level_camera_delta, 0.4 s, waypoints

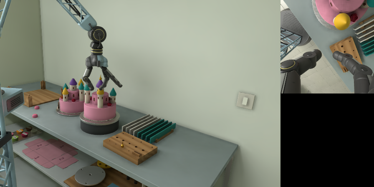R -216 347 1206, 0 100 1, 94 0 33, 25, tips 0 -25 176, 30 122 159, 0 23 178, -30 125 157. Base. Camera 658, 2 29 96, 100 -6 0

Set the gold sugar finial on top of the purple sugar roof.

R586594415500500499501t500500500i500502498m500500500r500501500 B500500500
